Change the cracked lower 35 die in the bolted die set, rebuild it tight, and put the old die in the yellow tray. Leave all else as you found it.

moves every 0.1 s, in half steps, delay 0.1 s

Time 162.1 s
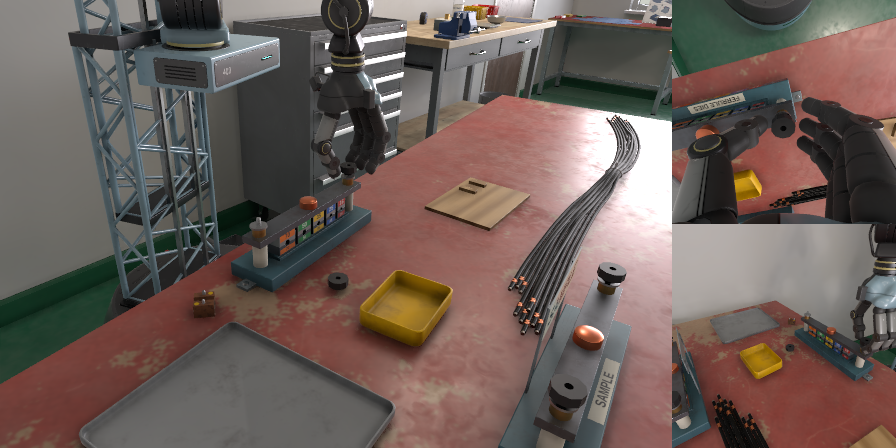C528 R505590483503600503572496569042t500466676i530531678m500531678r470531678e432431496

R500500500500402500500t500504500i500496500m500495499r500496500
R502502501500404500500i500495500m500495500e466540456
R502502501500404500500t500504500i500495500m500496500r500496500
R500500500500404500500t500504500i500495500m500496500r500496500
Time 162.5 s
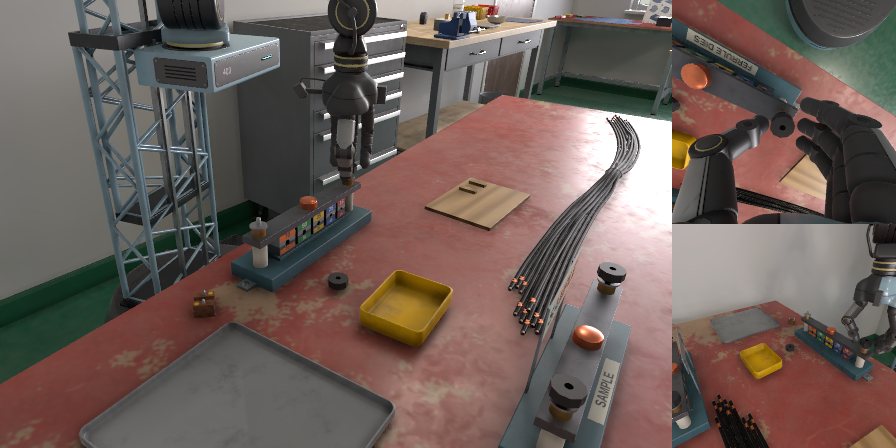C528 R505590483500600504506496600036t500468676i530528678m500528678r470529678e424439486

R500498500500416500500t500499500i500496500m500496500r500496500e476534467
R500500500500452500500t500501500i500500499m500499500r500501500
Rt500509498i500497499m500497499r500497499
R502500501t500520493i500491497m500491497r500492497
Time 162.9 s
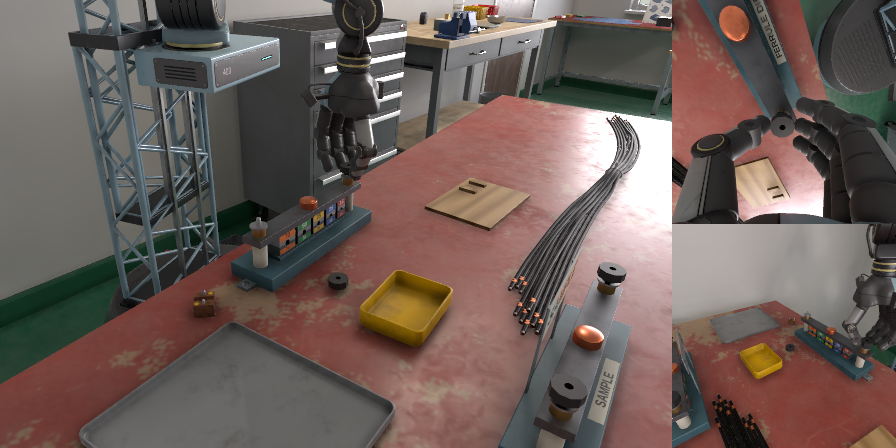C528 R505590483498600504451495587031t500469676i530524678m500524678r470525678e419445480

Rt500528489i500486496m500486496r500486496
R499500502500512500500t500524490i500489497m500487496r500490497
R498498503500548500500t500521492m500486496r500494499
R498498506500582500500t500516495i500500501m500488497r500500501
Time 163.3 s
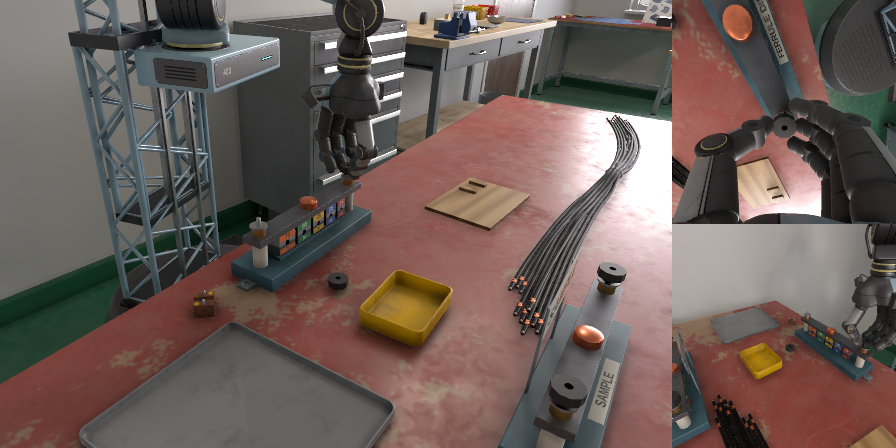C528 R505590482498600504453496588026t500476674i530513674m500524678r470515674e420445480

R498500506500598500500t500512496i500503501m500490497r500503501e528462537
R499498504500600500500t500509497i500505502m500491498r500504502
R499500504500600500500t500507498i500505502m500493499r500505502
R499500504500600500500t500505499i500505502m500494499r500505502
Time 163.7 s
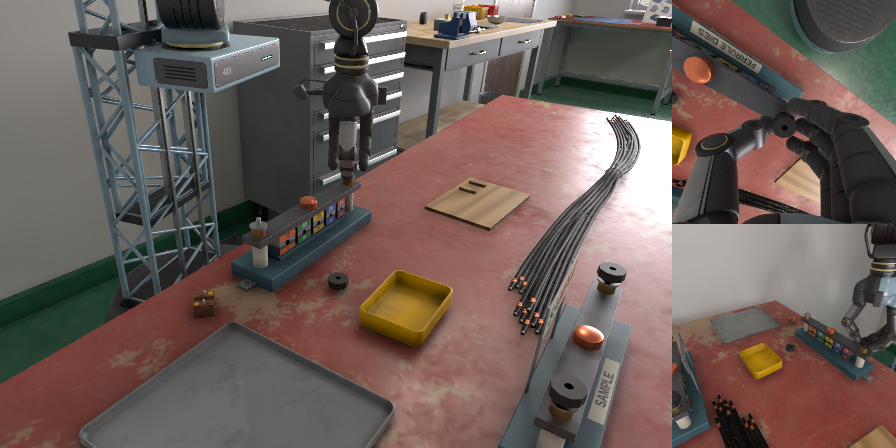C528 R505590482501600504518496598026t500475675i530514675m500525678r470516675e425438487

R501500503500598500500t500504499e536468543
R501500503500598500500t500504499i500503501m500495499
R499500502500600500500t500504499m500494498r500502500
R499500502500600500500t500503499
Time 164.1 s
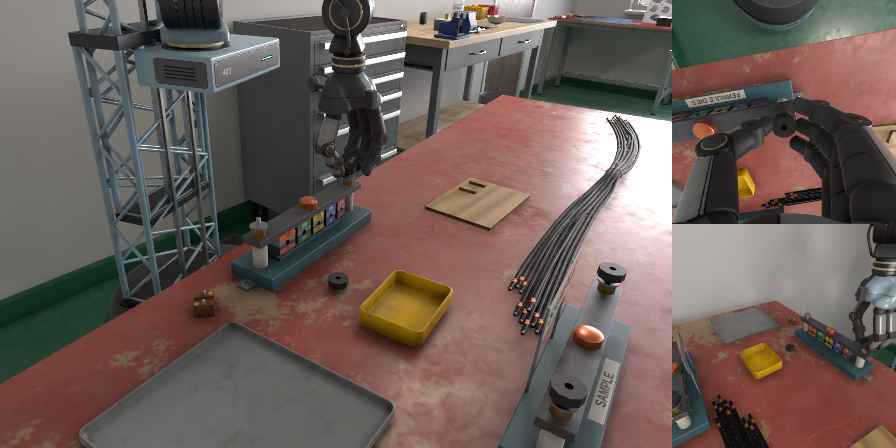C528 R505590483503600503579496561027t500474675i530518677m500525678r470520677e433431497

R500500500500600500500i500501500
R500500500500600500500t500504499e544480543
R499500502500600500500t500505499
R497502501500602500500t500506498i500499500m500493498r500499500
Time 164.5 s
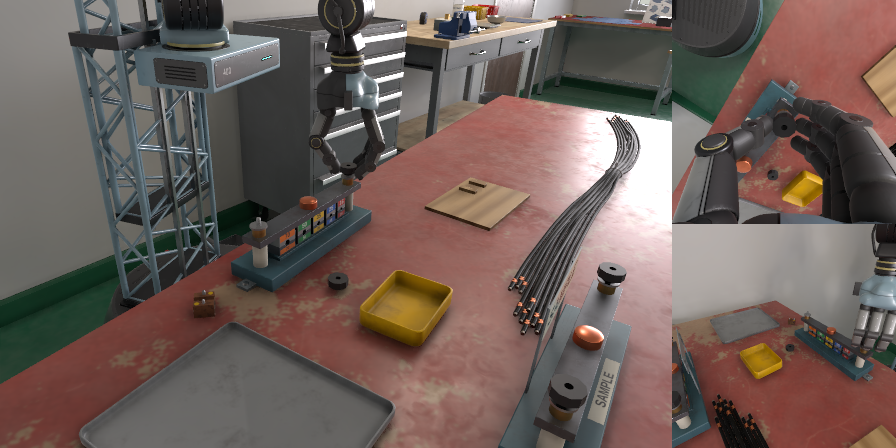C528 R505590483505600500599495489028t500474675i530520677m500525678r470521677e442426507

R500502500499602502500m500492498
R498500499499600502500i500498500m500491498r500498500
R498500499500600500500e540494538
R498500499500602500500t500505499
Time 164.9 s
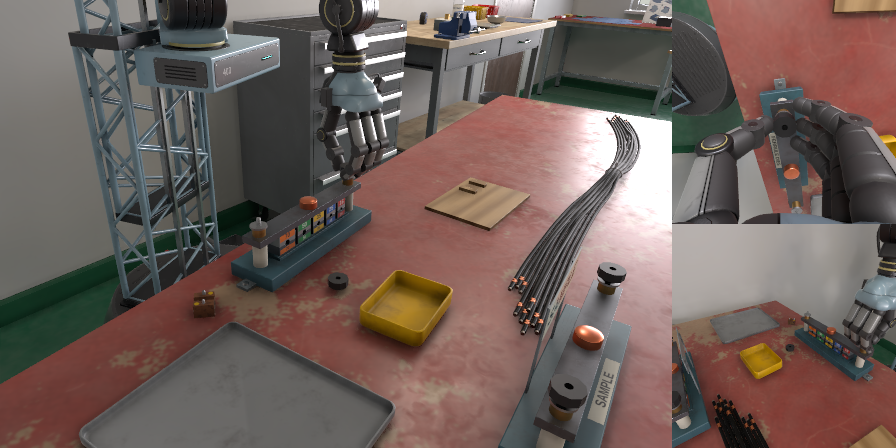C528 R505590483503600497564496423027t500475675i530519677m500525678r470521677e453423517

R498500499499602502500t500504499m500493499
R498500499499604502500i500501500m500494499r500501500
R497500498499604502500t500503499e539502532
R497502498500604500500t500502500m500495499r500502501
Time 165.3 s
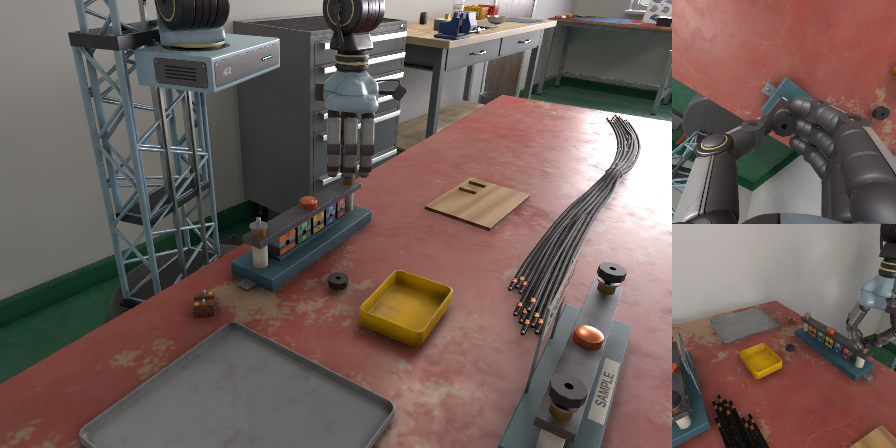C528 R505590483500600496491496401027t500474675i530518677m500524678r470520677e462422525

R498502499498606499500i500502500
R498500499499608502500t500505499i500501500m500495498r500501500
R498502499499610502500
R498502499499610502500m500496499e537510527
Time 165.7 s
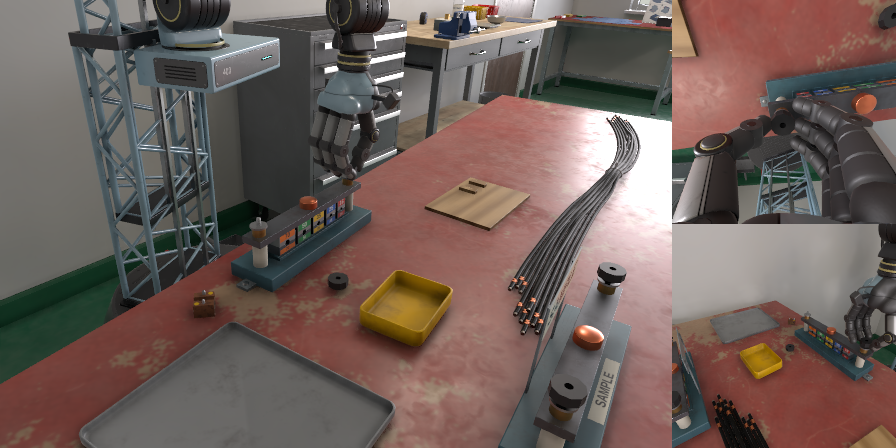C528 R505590483497600498422496438028t500472676i530520677m500523678r470521678e470423532

R498502499499610502500t500507498r500499500
R497502498499610502500i500499500m500496499
R497502498499610502500
R495502497499610502500t500503499m500498499
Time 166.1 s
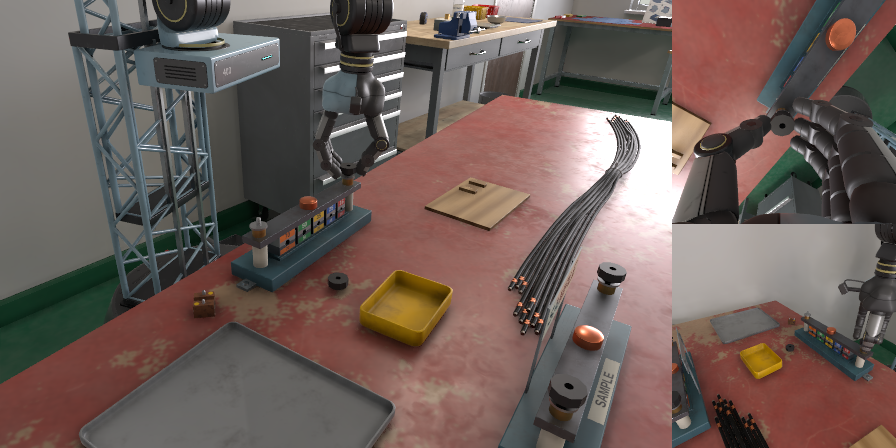C528 R506590483496600501402496517028t500472676i530520677m500523678r470521677e477425539

R494502498500610500500t500499500i500501500m500501500r500501500e530512524
R496502499500552500500r500502500
R496502499499462502500t500499500i500502500m500501500
R497502501499406502500t500499500i500502500m500502500r500502500
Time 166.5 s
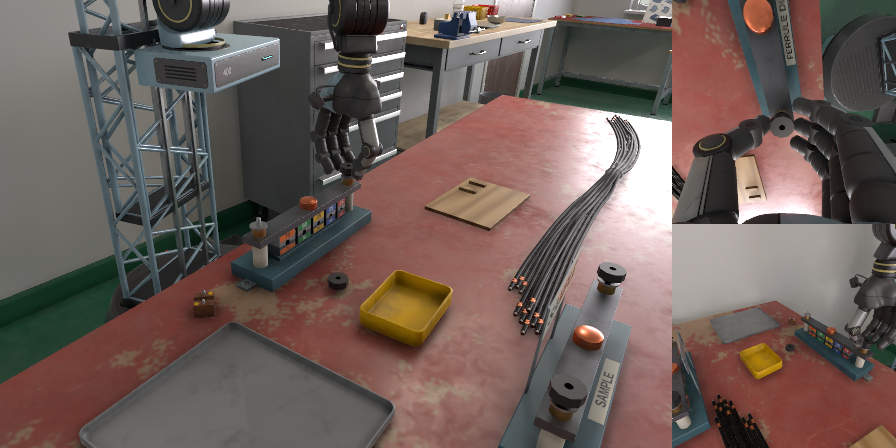C528 R505590483498600503433496574030t500470676i530520677m500523678r470521677e483427543

R499502502502390501500t500498500i500503500m500502500r500503500
R501500503502388501500t500495500i500507500m500507500r500507500e463488466
R501500503502388501500t500495500i500509501m500507500r500508501
R501500503502388501500t500495499i500508501
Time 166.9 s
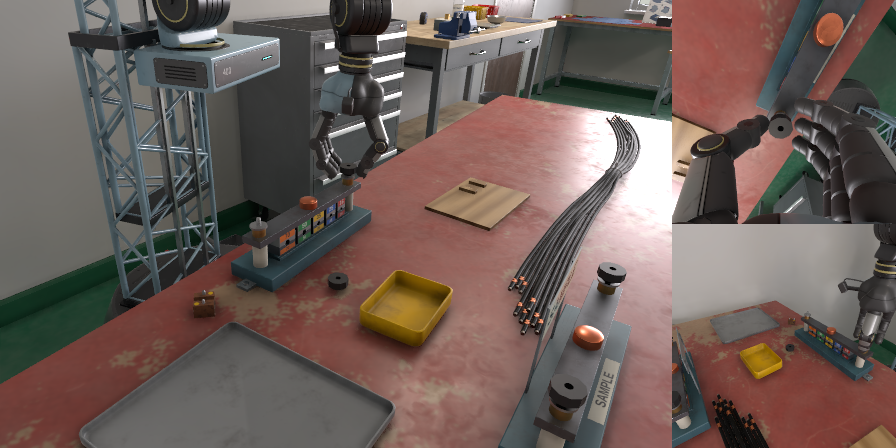C528 R505591482495600500400495508036t500467677i530523677m500526678r470525677e477425538

R502500501503388499500t500499500
R501500498501390498500t500502499r500502500
R500500500501394498500t500503500
R501500503500394500500i500501500
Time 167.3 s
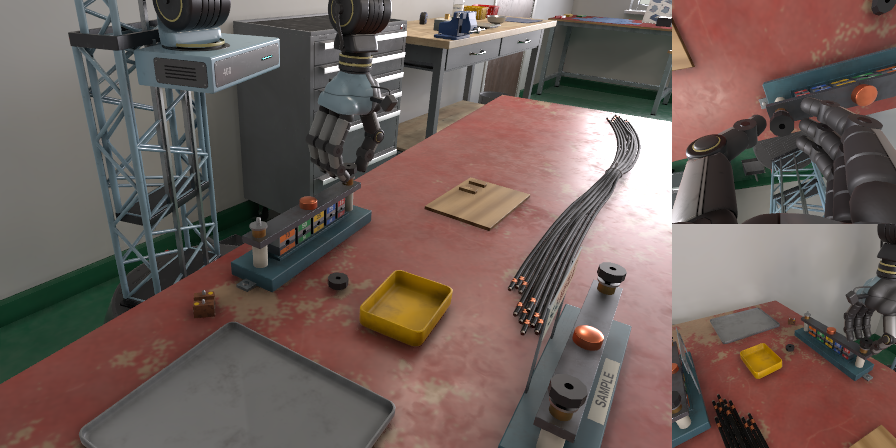C528 R505591482497600497428495431044t500464676i530531678m500531678r470531678e469423532

R500500500500394500500
R500500500500396500500e454498460
R500500500502396501500
R500498500503396499500
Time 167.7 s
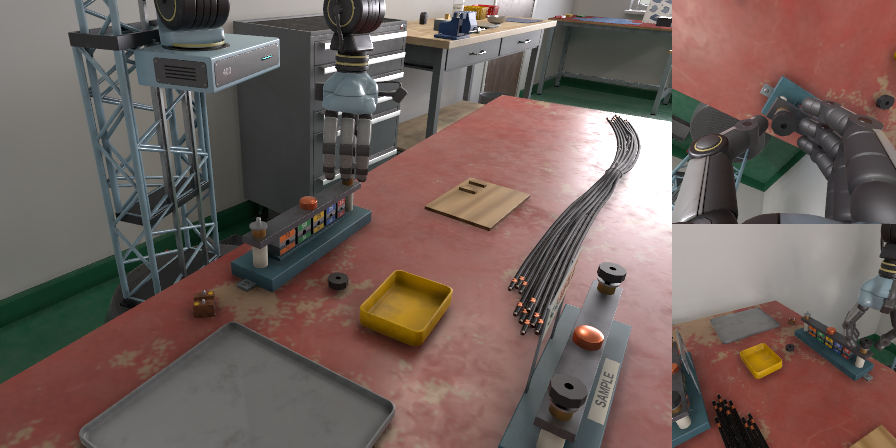C528 R505591483500600495500495400042t500466676i530531678m500531678r470532678e461422525

R500500500503398499500
R500500500501400498500
R502500501500400500500
R500500500500400500500
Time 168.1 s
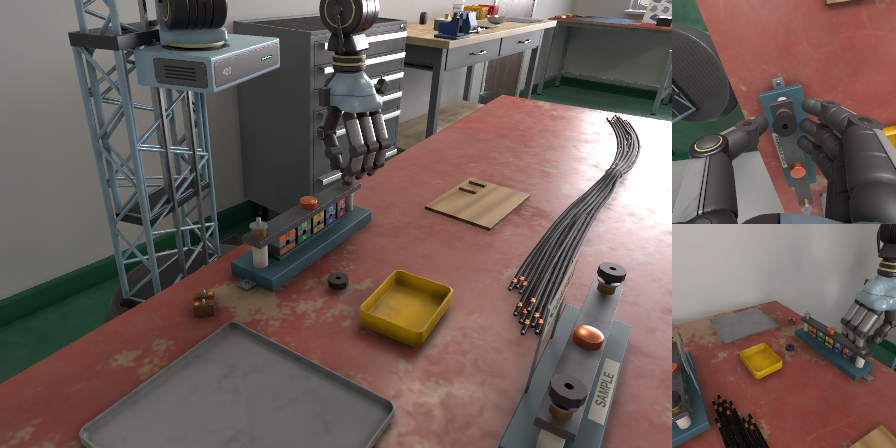C528 R505591483503600497571496429042t500466676i530531678m500531678r470532678e451423516

R500500500500400500500
R498500499502400501500e448520447
R500500500502400501500
R500502500501402498500
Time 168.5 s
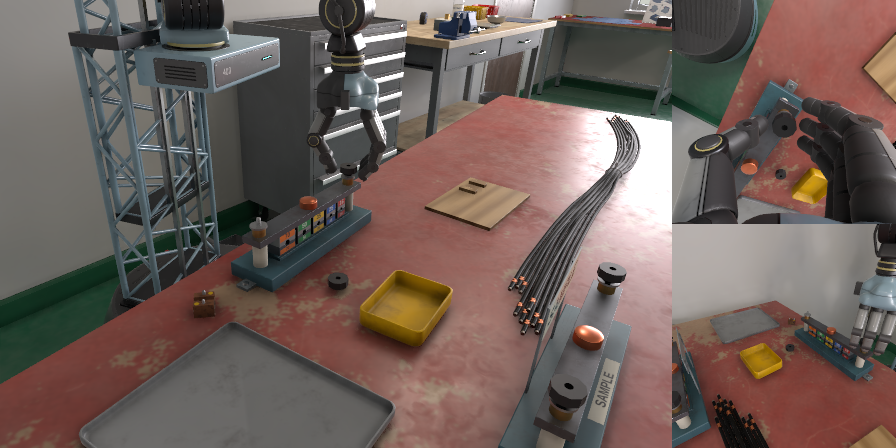C528 R505590483504600499600496499042t500466676i530531678m500531678r470532678e442426506

R500500500501400498500
R500500500500400500500
R501500498500404500500e458534451
R502500501500404500500
